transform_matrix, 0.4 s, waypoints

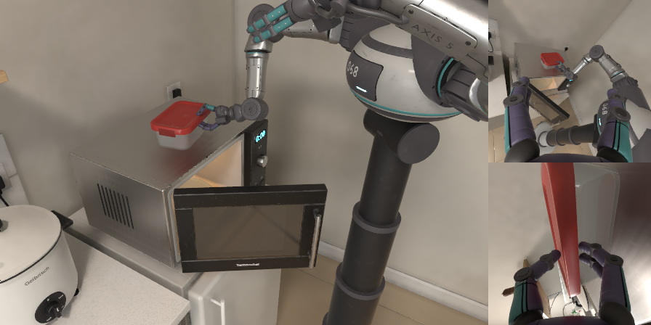R 379 -367 1209, 80 -51 -31, -26 17 -95, 20, tips 0 -16 94, 8 15 96, -8 16 96. L 315 106 1577, 9 -92 -37, -88 -25 42, 83, tips 0 50 96, 8 -49 97, -8 -49 97. Camera 495 598 1671, -21 -82 -54, -97 24 1
right matrix: -0.541 -0.259 0.800 0.379 -0.841 0.175 -0.513 -0.367 -0.007 -0.950 -0.312 1.209; gripper: 0.020; thumb: 0.000 -0.016 0.094; index: 0.008 0.015 0.096; middle: -0.008 0.016 0.096
left matrix: 0.476 -0.875 0.086 0.315 -0.290 -0.248 -0.924 0.106 0.830 0.415 -0.372 1.577; gripper: 0.083; thumb: 0.000 0.050 0.096; index: 0.008 -0.049 0.097; middle: -0.008 -0.049 0.097

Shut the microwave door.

right matrix: -0.541 -0.259 0.800 0.379 -0.841 0.175 -0.512 -0.367 -0.007 -0.950 -0.312 1.209; gripper: 0.034; thumb: 0.000 -0.023 0.096; index: 0.008 0.023 0.097; middle: -0.008 0.022 0.096
